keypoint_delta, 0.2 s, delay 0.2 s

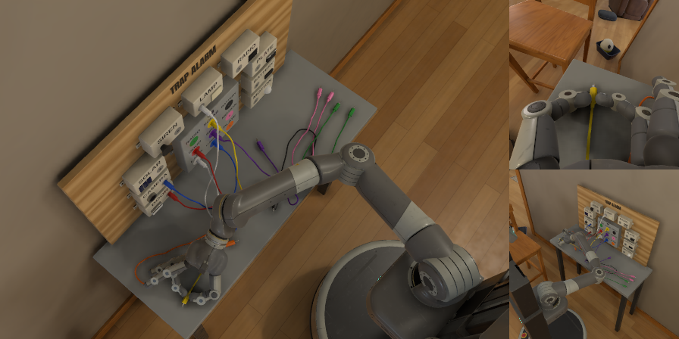R -147 1476 233, -44 54 -72, -89 -16 42, 6, tips 0 -17 158, 30 105 171, 0 12 160, -30 115 165. Base. Camera 1490, 2 92 38, 100 -3 0

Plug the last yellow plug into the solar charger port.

R515436492474501516487504516t500518488i500492504m500472481r500485509 B500500500
